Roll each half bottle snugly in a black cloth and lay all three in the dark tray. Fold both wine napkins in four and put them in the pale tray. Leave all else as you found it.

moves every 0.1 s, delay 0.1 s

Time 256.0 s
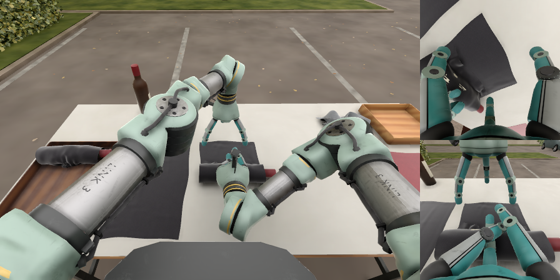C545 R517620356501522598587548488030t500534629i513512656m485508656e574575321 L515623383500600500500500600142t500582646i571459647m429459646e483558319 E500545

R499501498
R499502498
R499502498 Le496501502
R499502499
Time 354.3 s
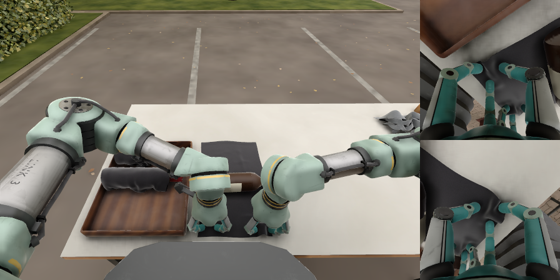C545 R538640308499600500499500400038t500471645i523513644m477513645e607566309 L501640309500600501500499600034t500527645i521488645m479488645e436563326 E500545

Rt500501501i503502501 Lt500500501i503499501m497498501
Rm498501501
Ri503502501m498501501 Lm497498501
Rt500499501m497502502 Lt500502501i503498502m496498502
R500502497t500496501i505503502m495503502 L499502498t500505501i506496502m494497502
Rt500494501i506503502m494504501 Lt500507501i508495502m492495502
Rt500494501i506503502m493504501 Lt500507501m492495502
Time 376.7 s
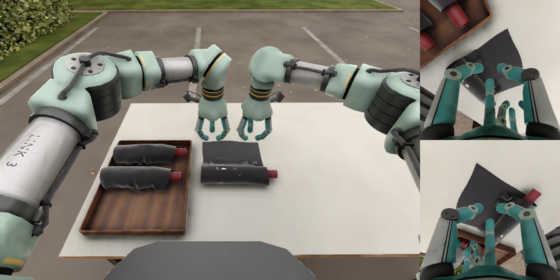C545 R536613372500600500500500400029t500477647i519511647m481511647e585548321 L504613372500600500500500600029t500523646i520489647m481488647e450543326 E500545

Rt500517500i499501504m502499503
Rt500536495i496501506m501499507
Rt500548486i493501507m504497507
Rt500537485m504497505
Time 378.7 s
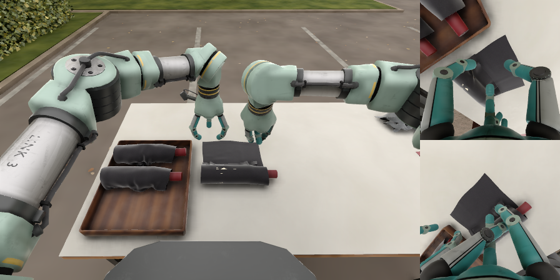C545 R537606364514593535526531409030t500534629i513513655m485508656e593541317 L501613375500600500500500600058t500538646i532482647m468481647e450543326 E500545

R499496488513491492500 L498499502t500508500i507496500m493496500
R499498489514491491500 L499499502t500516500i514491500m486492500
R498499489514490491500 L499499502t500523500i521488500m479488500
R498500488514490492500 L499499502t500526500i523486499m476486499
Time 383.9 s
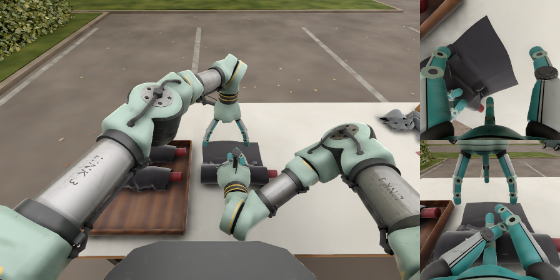C545 R518619355501522597586549488027t500534629i513513655m488507654e575575321 L515622381500600500501500600142t500582647i571459646m429459646e476554322 E500545

Rm494502502
hold
Rm495502501e496493501
R499500498500500499500 L499501496
L500504494
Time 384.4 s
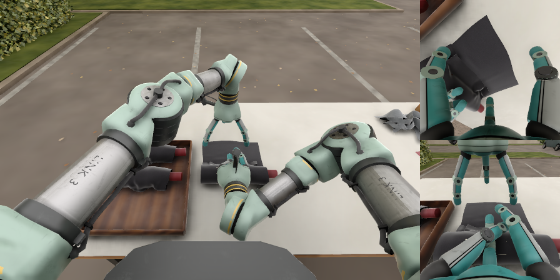C545 R518620355501522597586549488030t500534629i513513655m484508656e575576321 L515623381500600500501500600142t500582647i571459646m429459646e476555322 E500545

R499501496 L500509491
R500501496m497501501 L500511490
R500501495 L500512490
R499501495m496502501 L501513490
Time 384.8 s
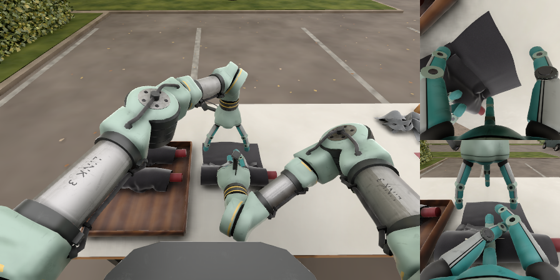C545 R518621354501523597587548487029t500534629i513513655m485507656e575577321 L516627378500600500501500600142t500582647i571459646m429459646e473556323 E500545

R499500494m495503501 L501513489
R499500494m496502500 L500513489
R500500493m495503501 L499512489
R500501493e504509496 L500512490
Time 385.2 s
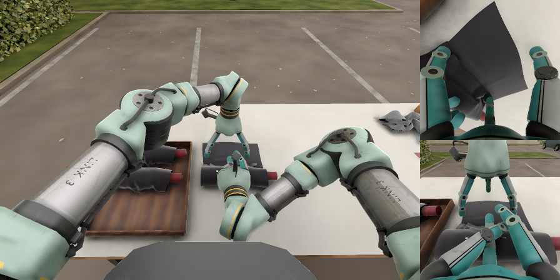C545 R518621353501523597587548488028t500534629i513513655m487506654e575579320 L517633375500600500501500600142t500582647i571459646m429459646e470559324 E500545

R500501492e505512495 L500512489
R500501492m493504501e505513494 L499512489
R500501493m493505501e503509496 L499510489
R499501494e501506498 L499507491
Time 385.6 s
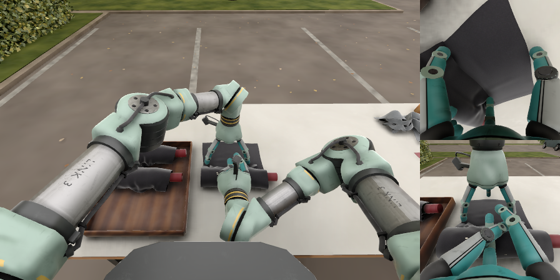C545 R518621351501523597587548487027t500534629i513513655m488506654e578584318 L517638372500600500501500600142t500582647i571459646m429459646e467561324 E500545

R499501495m493505502e500503499 L499504493
R500502495e500503499 L498501495
R500502494e501505498 L499499494
R500502493m491505502e503509496 L499498493
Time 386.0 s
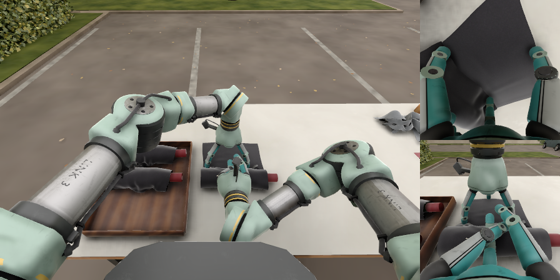C545 R518621349501523597587548488027t500534629i513513655m488506654e578586317 L517639370500600500501500600142t500582647i571459646m429459646e466561325 E500545

R500502492e504512494 L499498491
R500501492e504511494 L499498491
R500502492m490506503e503511494 L499499491
R500502492m489506503e503510494 L499499492
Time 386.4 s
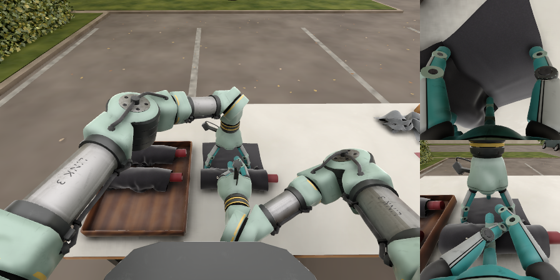C545 R518621347501523597587548488027t500534629i513513655m488506654e580590314 L517639367500600500501500600142t500582647i571459646m429459646e463560325 E500545

R500502492m488507503e503511494 L499499492
R499501492m488507502e503510494 L500498492
R499502492m488507502e503511493 L499499492
R500502491e503510493 L499498492
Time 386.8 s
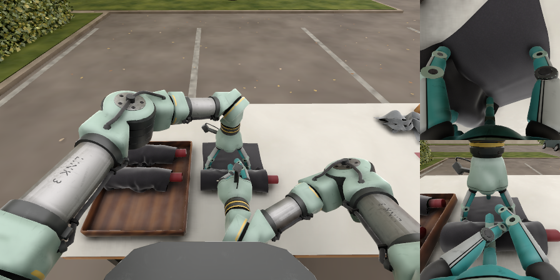C545 R518621345501522597587548488028t500534629i513513655m487507655e581595311 L517639365500600500501500600142t500582647i571459646m429459646e461560326 E500545

R500502491m487507503e503510493 L499499493
R500502491e502510494 L499499493
R500503492m487508503e502510494 L499499493
R500503492m488507502e502510493 L499499492
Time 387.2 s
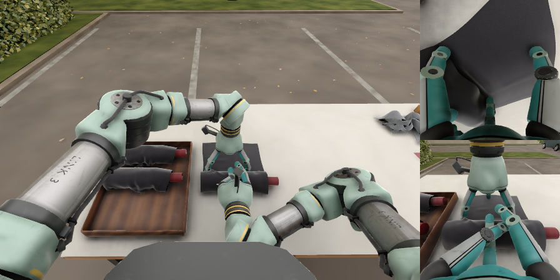C545 R518621342501522597587548488030t500534629i513513655m485508656e582600309 L517639363500600500501500600142t500582647i571459646m429459646e460559326 E500545

R500502492m490506502e502509493 L499498493
R499502492m491505501e502509493 L500498493
R499501491e502509493 L499499493
R499501491m487508502e502509493 L499499492
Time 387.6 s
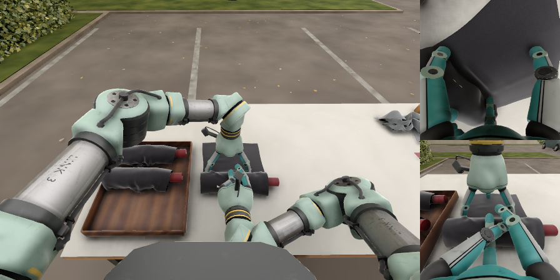C545 R518622340501522597587548488028t500534629i513513655m487507655e582604305 L517639360500600500501500600142t500582647i571459646m429459646e458559326 E500545

R500501491m485509503e502508493 L499499493
R500502492e502508493 L499499493
R500502493e502507494 L499499494
R499502495m485509502e501506495 L499499495
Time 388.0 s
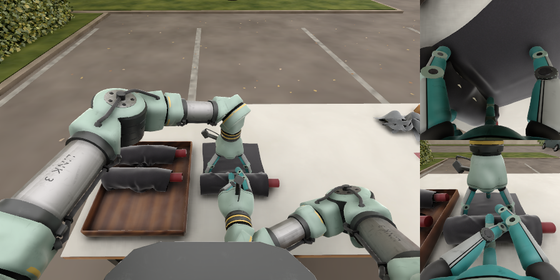C545 R518622337501522597587548488029t500534629i513513655m486507655e583608302 L517639358500600500501500600142t500582647i571460647m428460646e457559326 E500545

R499502497e501503497 L500499496m501499500
hold
Li500498500m501498500
Rm483509503
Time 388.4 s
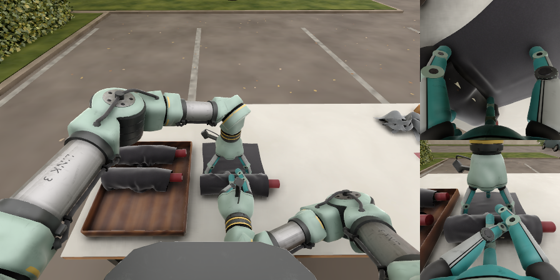C545 R518622336501522598587548488028t500534629i513513655m487508654e583610301 L517639358500600500501500600142t500582647i571461647m429461647e457559326 E500545

R500502499 Li499497500m500497500
Rm482509504 Li499497499
hold
Rm483508503 Li500497499m501497500
Li501496499
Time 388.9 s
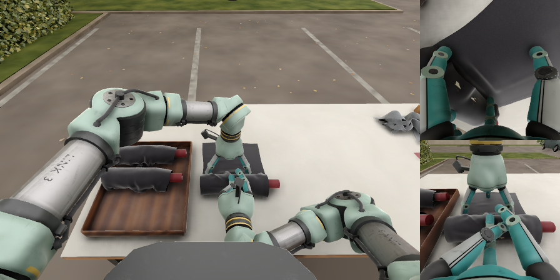C545 R518622336501522598587549488029t500534629i513513655m486508655e583610301 L517639358500600500501500600142t500582647i570460647m429460647e457559326 E500545

hold
hold
Rm484507503 Lm500497499
hold
hold
Rm483508503
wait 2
Rm482509503 Lm499497499
hold
Rm482509503 Lm499496498
Rm481509503 L500499498
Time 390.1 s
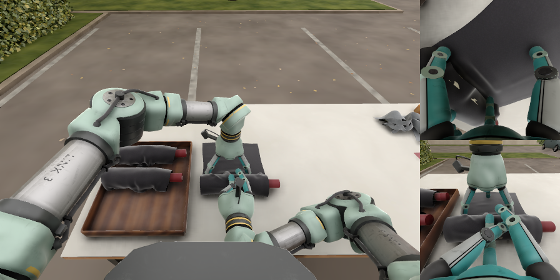C545 R518622336501522598587548488029t500534629i513513655m486507655e583610301 L517639358500600500501500600142t500582647i571459647m430459647e457559326 E500545

L500499499
R499502500m481510502e502499501 L500499501
R499502501m484509502e502500500 L500499503
R499502502m480511502e503499500 L500500504i501500500
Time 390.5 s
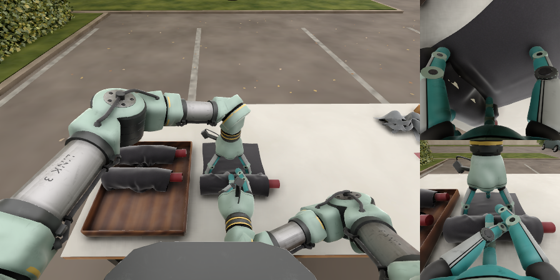C545 R518622337501522598587548488029t500534629i513513655m486507656e583610300 L517639359500600500501500600142t500582647i571457646m430457646e458559326 E500545

R500501503m478512502e502496502 L500499505i500502500m498499500
R500501504m481511502e502494505 L499499505m499502501
R500502505m481511502e502493506 L499499504m500503501
R500502506 L499499503m501503501
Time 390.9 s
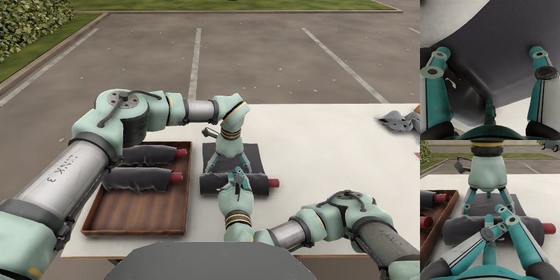C545 R518621338501522598587549488030t500534629i513513655m483507656e583609301 L517639361500600500501500600142t500582647i571459646m428457646e459559326 E500545

R500502507m482512502 L499499503
R500502508m481512502 L499499503
R500502508m482512502 L499499503
R500502509m481513502 L500499503
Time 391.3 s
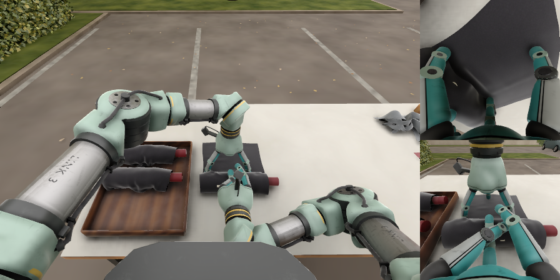C545 R518621342501522598587549488031t500534629i513513655m483508656e584606303 L517639362500600500501500600142t500582647i571459646m428459646e460559326 E500545

R500502508m481512501 L500499503
R500503508m481512501 L500499503
R500503508 L499499503
R500503508m486510501 L499499503
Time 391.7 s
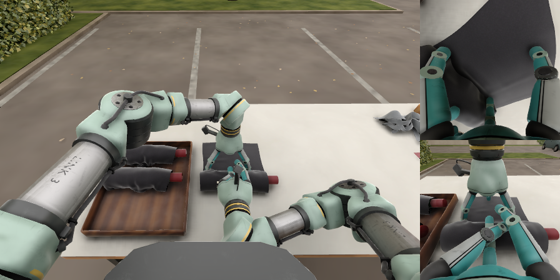C545 R518621345501522598586549488033t500534629i513513655m480510657e584604305 L517639364500600500501500600142t500582647i571459646m428459646e461560326 E500545

R500503507m488509501 L499498503
R500502507m488509500 L499498503
R500502506m488509500 L499498503
R500502507m489508500 L499499503
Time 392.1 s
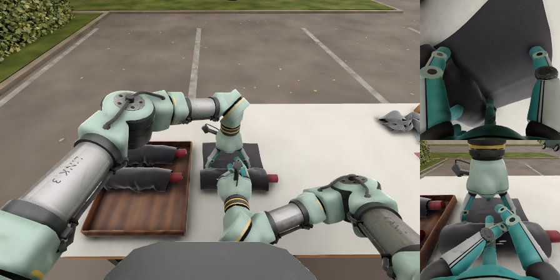C545 R518621348501522597587549488033t500534629i513513655m480510657e584601307 L517639365500600500501500600142t500582647i571459646m428459646e462560326 E500545

R500502507m489508500 L500499503
R501501507m489508500 L500499503
R501501506m489508499 L500499503
R500500507m488509499 L499499503
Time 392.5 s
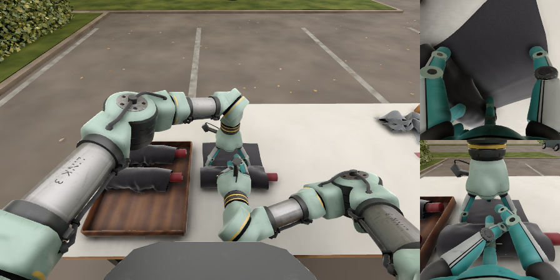C545 R518621350501522597587549488032t500534629i513513655m482509657e584599308 L517639367500600500501500600142t500582647i571459646m428459646e463560325 E500545

R500501507m485510499 L499499502
R500504507m484510500 L499499503
R500506505m482511501 L499499503
R500506504m482511502 L499497504
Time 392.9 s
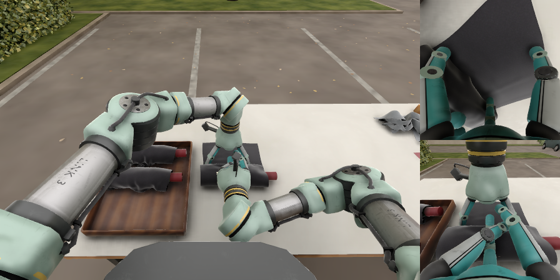C545 R518619354501522597586549488028t500534629i513513655m487507651e585596310 L517639368500600500501500600142t500582647i571459646m428459646e464561326 E500545

R501507502m483511504 L497493506
Rm483510504 L495488509
Rm483510504 L491481510
Rm484510504 L487475509
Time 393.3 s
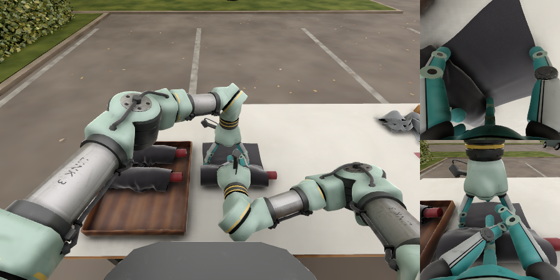C545 R518619354501523597586549487030t500534629i513513655m485508653e585595311 L516635371500600500501500600142t500582647i571459646m428459646e465559326 E500545

L484470507
R500507498 L482469506
Rm486509503 L481470504500499500500
L479473503
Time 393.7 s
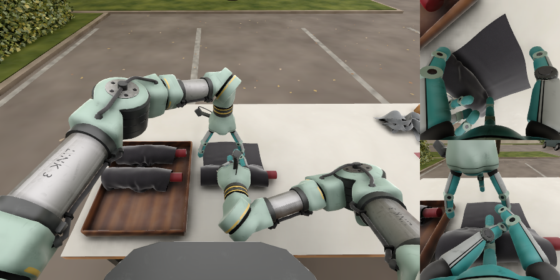C545 R518620354501523597586549487030t500534629i513513655m484509654e585595310 L510625374500600500501500600142t500582647i571459646m428459646e459551327 E500545

R500506498m486509503 L478476503500498500500
R500505499 L475480504500498500500
R500505500 L473483503500497500500
R500505501 L470485503500497500500
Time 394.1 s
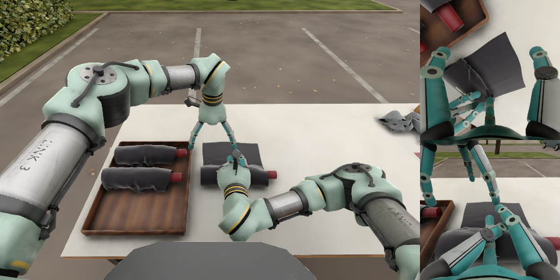C545 R518620354501523597587549487031t500534629i513513655m483509655e585595310 L501617375500600500498500600142t500582647i571459646m428459646e451546327 E500545

R500505502 L468486503500497500500
R500504503m487508502 L467488503500497500500
R500504503 L466490503500497500500
R500504504 L466492503499497500500
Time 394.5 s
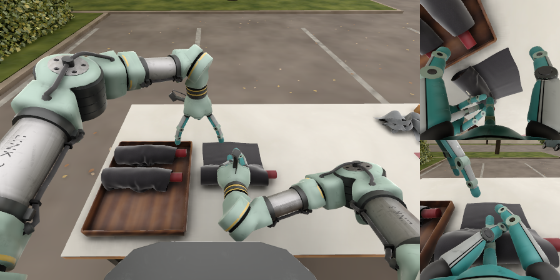C545 R518620356501523597587548487033t500534629i513513655m481510656e585594311 L489613377500600501494499600142t500582647i571459646m428459646e441542327 E500545

R500504504m488507502 L466495502499497500500
R501504505m489507502 L467496502500497500500
R501504504m491505501 L467497501500497500500
R501503504m495503501 L467497501500497500500
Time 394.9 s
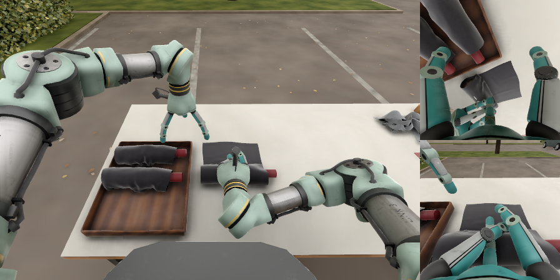C545 R518620358501523597587548487035t500534629i513513655m478512657e585593312 L477612378500600500491500600142t500582647i571459646m428459646e431541325 E500545

R500503503m496503501 L466497501500497500500
R500503504m495503501 L469497501500497500500
R500502503m497502501 L474498500
R501501502 L482499499
